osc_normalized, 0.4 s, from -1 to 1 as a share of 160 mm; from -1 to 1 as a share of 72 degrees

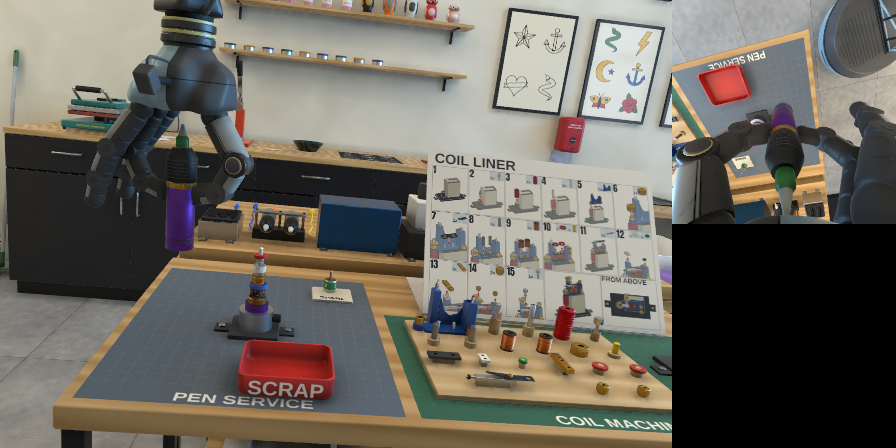R 658 -103 199, 0 2 -100, -82 57 1, 26, tips 0 -26 157, 30 94 176, 0 23 159, -30 94 176. Base. Camera 579 -751 334, 39 89 -22, 92 -38 11

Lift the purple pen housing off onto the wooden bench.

[-0.163, -0.065, -0.338, 0.001, 0.004, -0.224, 0.85, 0.000, 0.000, 0.000, 0.000, 0.000, 0.000, 0.000, 0.000, 0.000, 0.000, 0.000, 0.000, 0.000, 0.000, 0.000]
